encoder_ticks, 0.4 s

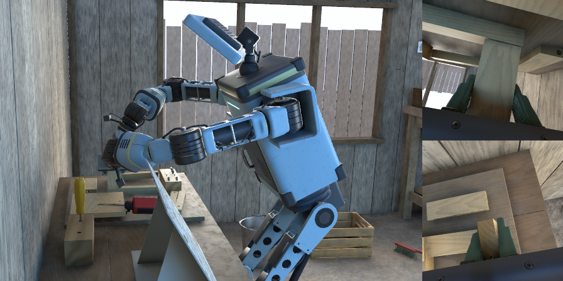R joints 117 49 -103 106 -121 62 -114, 596 -244 907, 52 2 -85, 3 -100 0, 15. L joints 103 16 -94 68 136 -40 110, 579 -83 900, -2 -86 -52, 100 -2 0, 52. Torso joints 417. Base. Camera 632 1763 1405, -21 -95 -21, -98 21 2
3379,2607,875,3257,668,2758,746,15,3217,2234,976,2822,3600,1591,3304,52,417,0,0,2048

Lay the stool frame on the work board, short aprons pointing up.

3379,2605,873,3255,671,2758,739,8,3216,2238,977,2825,3600,1592,3303,70,417,0,0,2048
